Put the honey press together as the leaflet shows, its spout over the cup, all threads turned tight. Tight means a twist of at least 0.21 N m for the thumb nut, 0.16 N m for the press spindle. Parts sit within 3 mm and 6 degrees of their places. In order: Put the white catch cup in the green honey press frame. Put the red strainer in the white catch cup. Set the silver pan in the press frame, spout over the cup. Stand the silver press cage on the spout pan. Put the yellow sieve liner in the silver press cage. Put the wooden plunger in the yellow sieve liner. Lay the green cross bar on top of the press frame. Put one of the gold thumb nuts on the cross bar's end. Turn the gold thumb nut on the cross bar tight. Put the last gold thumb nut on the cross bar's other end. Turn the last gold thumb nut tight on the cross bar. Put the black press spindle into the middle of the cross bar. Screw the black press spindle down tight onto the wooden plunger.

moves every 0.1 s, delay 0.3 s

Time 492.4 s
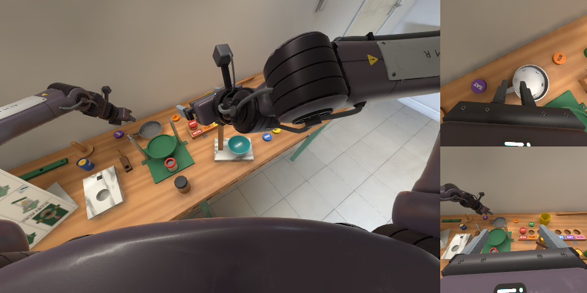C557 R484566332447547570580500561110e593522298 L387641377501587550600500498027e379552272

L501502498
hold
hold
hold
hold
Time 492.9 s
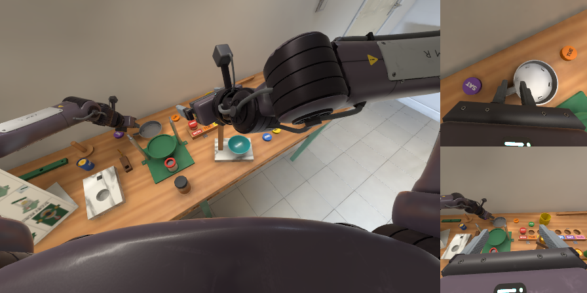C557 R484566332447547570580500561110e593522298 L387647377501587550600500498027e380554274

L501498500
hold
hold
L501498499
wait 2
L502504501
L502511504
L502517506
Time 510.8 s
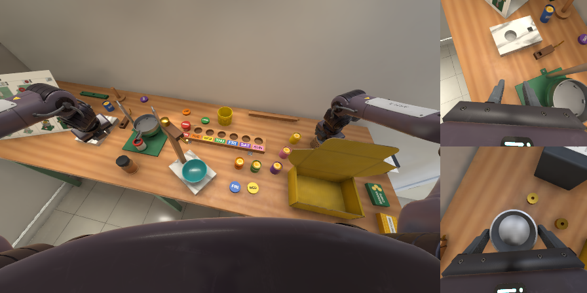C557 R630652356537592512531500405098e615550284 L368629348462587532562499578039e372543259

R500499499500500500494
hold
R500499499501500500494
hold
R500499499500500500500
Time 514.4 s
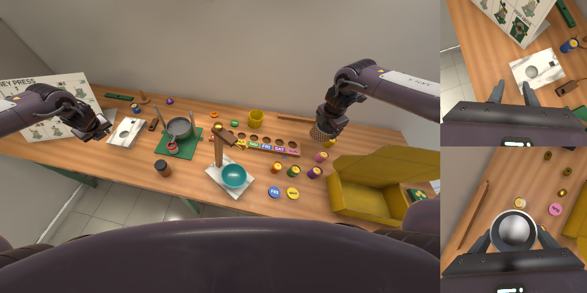C557 R618630358536592512531500405092e615542283 L368629348462587532562499578039e372543259

B511563501
B511562501
B510559501
B509556501
B509552501
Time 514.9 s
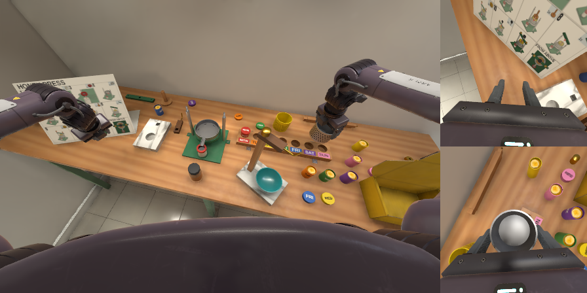C557 R619629358537592512531500405092e615542283 L368629348462587532562498578039e373543259

B508547501
B507542501
B506536501
B506530501
B504523500
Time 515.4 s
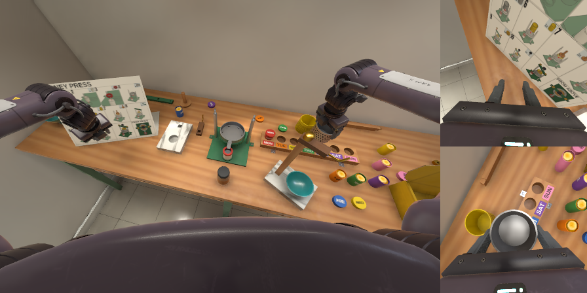C557 R619629358537592512531500405092e616542283 L369630348462587532562498578039e373543259

B503517500
B502509500
hold
hold
R494498501500497500500 L506494501500502500500
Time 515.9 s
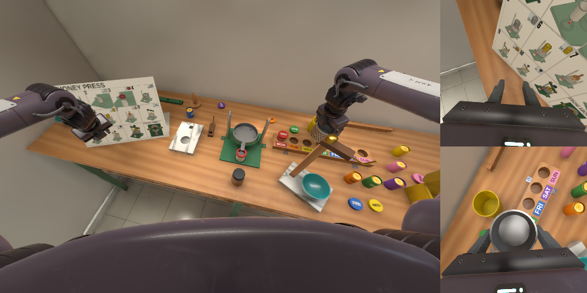C557 R619629358537592512531500405092e616542283 L369629348462587532562498578039e373543259

R483496503500494500500 L510489503501505500500
R468493508500489500500 L517481507501508501500
R456491511500484500500 L524474511501512501500
R450490513501481500500 L530468513501514501500
R449491513501481500500 L532465514501515501500
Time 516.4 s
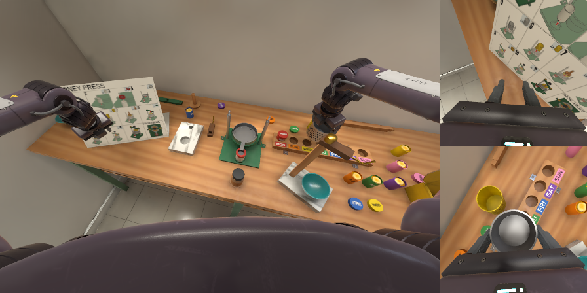C557 R611629360535592515540500408092e614542285 L373624350464586535568498574039e372542259

R448491513500481500500e482493518 L534465514501516502500
R447491514500480501500e480492519 L534465514502516502500
R447490514501480501500 L534465514502515501500
R447490513501481500500 L533466513501515501500
R447490513500481500500 L532467513501515501500e509485513
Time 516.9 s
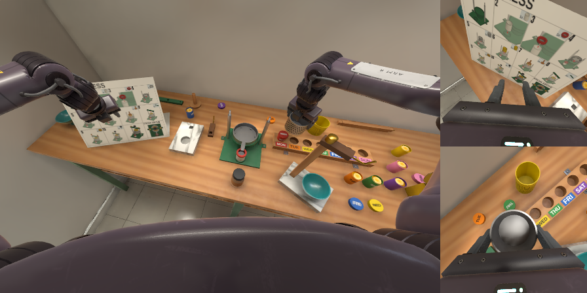C557 R582624368527592527571500429092e606539293 L391606359473584547586499551039e374537261

R448491512500481500500 L529470512501513501500e509486512
R447492510501481501500 L522477508501509501500e508489510
R447494507501483501500 L514486504501506500500
R450499497500487500500 L506493501
R455506486500491500500
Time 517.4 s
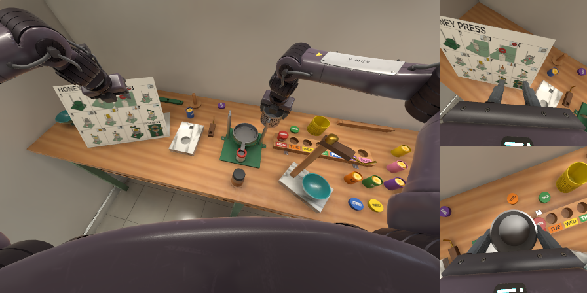C557 R553620375515592536591501460092e595536301 L407590366484583553596500528039e378531266

R467515475500495500500e487504507 L500499498500500500500
R479521468500498500500
R490521474500498500500
R498517486500497500500
R501509495
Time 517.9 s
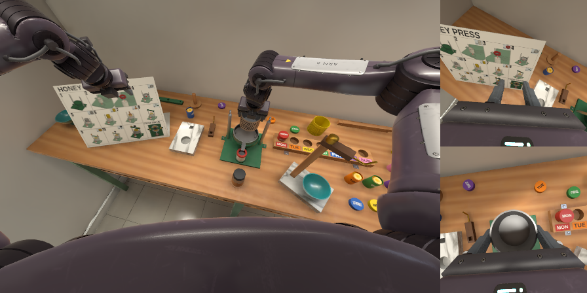C557 R532626367509592538597501474092e587538306 L408588366486583554597500525039e379530266

R501502498500499501500
hold
R501498498500500500500
hold
hold
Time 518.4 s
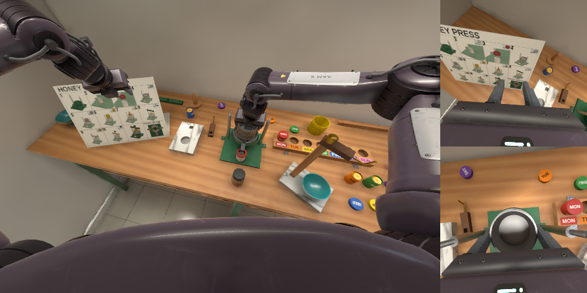C557 R531631364508592538597501477092e587541306 L408588366486583554597500525039e378530266

R500500499
R500502500500500499500
R500504499
R500505499
R500506499
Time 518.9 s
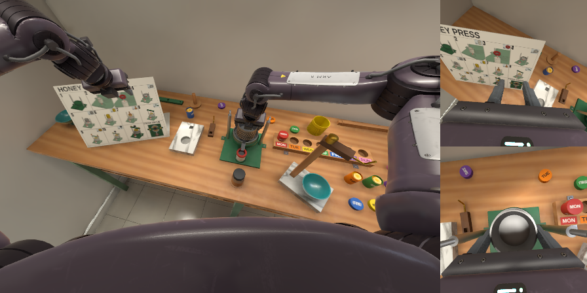C557 R530632364509592537597500477092e586541307 L408588367486583554597500525039e378530266

R501506498
R501504498
R501503499
hold
hold
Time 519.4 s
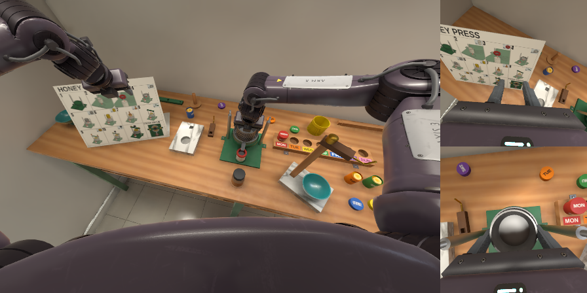C557 R530635364509592537597500477092e586543307 L408588366486583554597500525039e378530266

hold
R501499498500500500510
hold
hold
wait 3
R501500499
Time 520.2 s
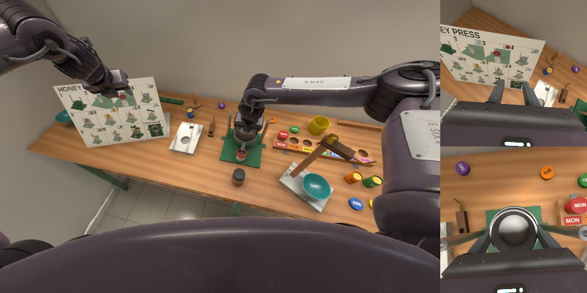C557 R530636364509592537597500477098e585543307 L408588367486583554597500525039e378530266

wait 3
R500492496
R499482493
R498471487
R496464479501500500500e501476496
R496461472e498461493
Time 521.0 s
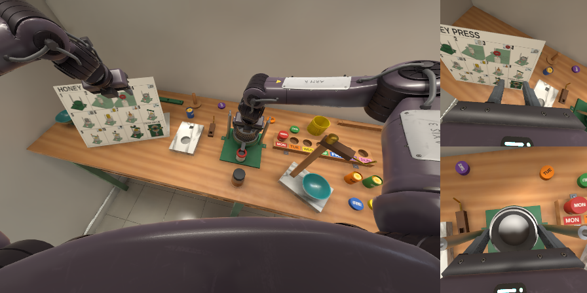C557 R530634363509592537597500477102e586541307 L408589367486583554597500525039e378530266

R500462469502500499500e499454488
R517467479503500499500e512463481
R535472492503500499500e527480476
R546480505502500499500e534497476
R551488513502500499500e534504476
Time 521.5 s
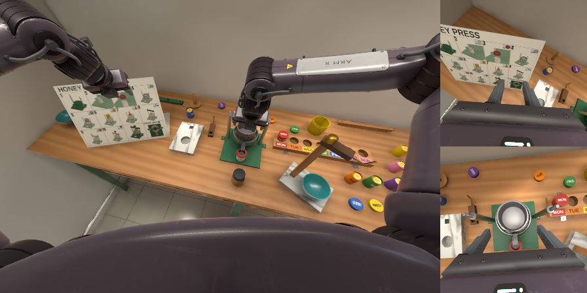C557 R529614351509591540597500478102e590522300 L408589367486583554597500525039e378530266

R551490515502500500500e532506474
R549490515503500500500e531511474
R549492514503500499500e528515476
R550496514503500499500
R551501515503500499500
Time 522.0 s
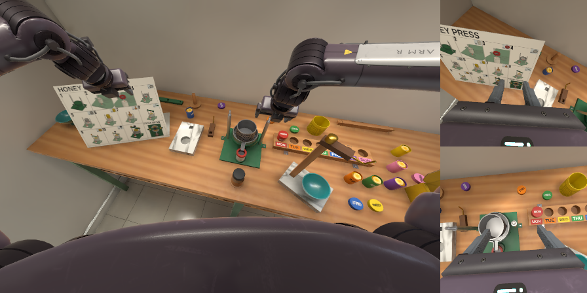C557 R554605356510589544597500478102e609524285 L408588367486583554597500525039e378530266

R551506515503501499500
R549511515503500499500
R548515514503500499500
R546519513503500499500
R544522513503500499500
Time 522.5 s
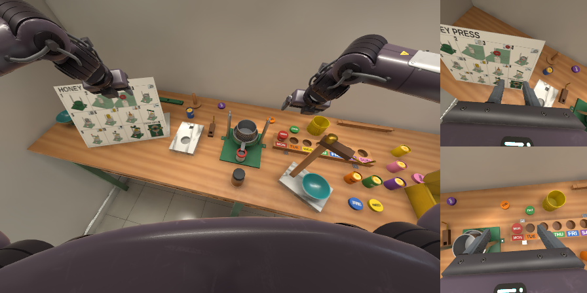C557 R582606365511586549597500477102e620533273 L408589367486583554597500525039e378530267

R542524512503500500500e504516497
R541526512503500500500e503518499
R542527512503500499500e500512504
R542527512503500499500
R539526512503500500500
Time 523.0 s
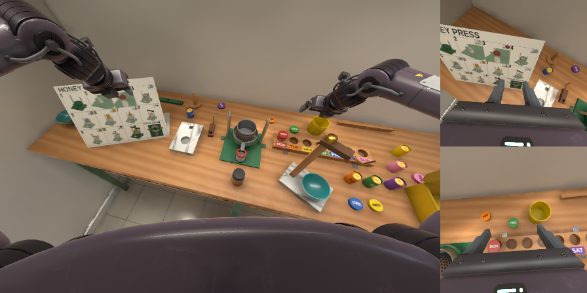C557 R607618373512584553597500477102e624542268 L408588367486583554597500525039e378530267

R536524511502500500500
R527517508502500499500
R517510505
R506504502501500500500
hold
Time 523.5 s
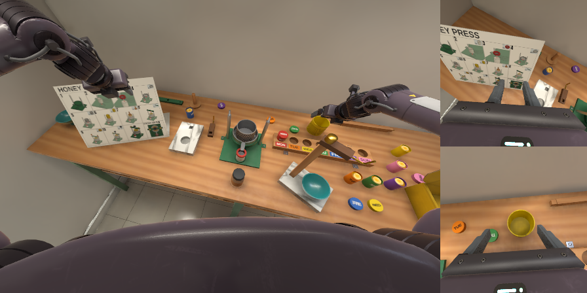C557 R629633380513582556597500477102e622546271 L408588367486583554597500525039e378530267

hold
hold
hold
hold
hold
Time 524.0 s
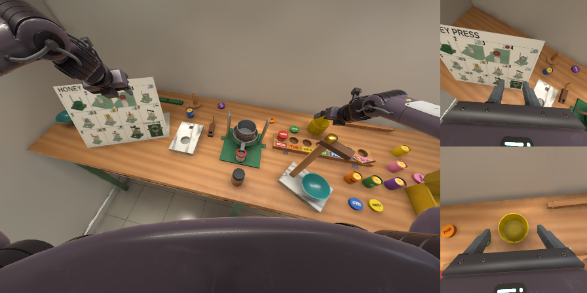C557 R632635381513581557597500477102e622547272 L408588367486583554597500525039e378530267

R498498499
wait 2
R499499499
hold
R500502500
R500506502
R501512505
R501518508
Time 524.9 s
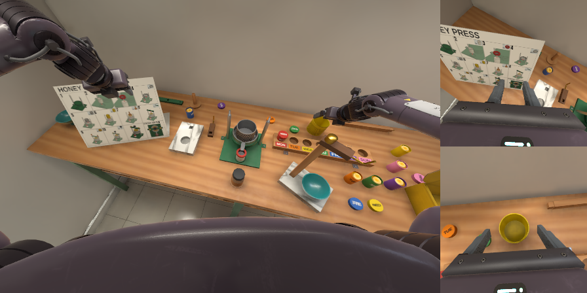C557 R632635381513581557597500477102e622547273 L408588367486583554597500525039e378530267

R501518508
R500514506
R500508503
R500502501
hold
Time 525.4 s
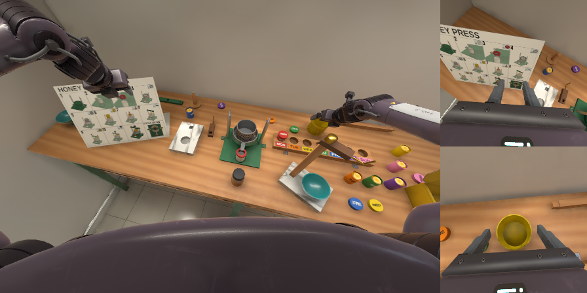C557 R633644385513581557597500477102e618551279 L408588367486583554597500525039e378530266

hold
R499499498500500500495
hold
hold
hold
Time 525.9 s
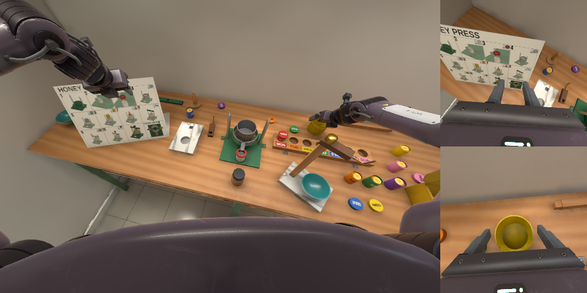C557 R633646386513581557597500477102e617551280 L408588367486583554597500525039e378530267

hold
R500499499501500500495
hold
R499498499500500500495
R499498499
R499498499500500500495
